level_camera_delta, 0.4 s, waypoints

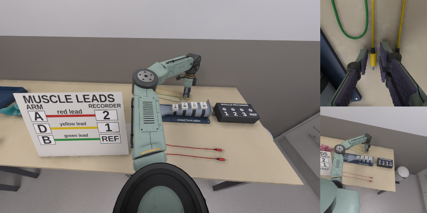R 184 508 578, 0 99 -11, 38 11 92, 20. Base. Camera 532, 0 73 68, 100 0 0

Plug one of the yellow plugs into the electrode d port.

R500506500500500500499 B500500500
